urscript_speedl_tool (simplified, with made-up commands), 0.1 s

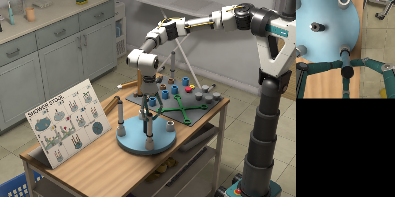R 10 1170 1665, 1 100 -5, 38 -5 -92, 17, tips 0 -13 198, 14 9 199, -13 9 199. Base. Camera 1383, 0 54 84, 100 0 0

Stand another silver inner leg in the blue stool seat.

speedl(in_tool([0.002, -0.006, 0.023, 0.00, 0.00, 0.00]), a=5)
rq_move(204)
set_thumb([0.000, 0.000, 0.000])
set_index([0.000, 0.000, 0.000])
set_middle([0.000, 0.000, 0.000])
set_base([0.000, 0.000, 0.00])
